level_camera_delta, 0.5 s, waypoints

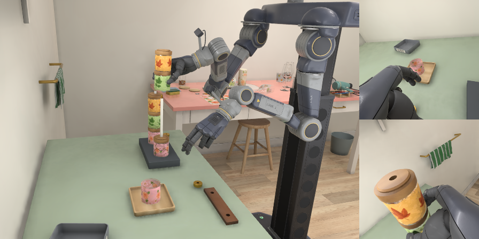R -54 223 1101, -54 58 -62, -75 0 66, 51, tips 15 13 125, 24 78 125, 6 79 125, -10 43 56, -22 42 51. L 63 423 968, -38 91 14, 57 11 81, 82, tips 15 2 124, 24 -95 125, 6 -95 125, -10 -40 66, -21 -39 59. Base. Camera 1344, 1 32 95, 100 -3 0

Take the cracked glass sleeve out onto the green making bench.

R488492622499513500486t503535492i498483497m499481495r500500500l500500500 L440480617523446527500t500500500i500500500m500500500r500500500l500500500 B500500500
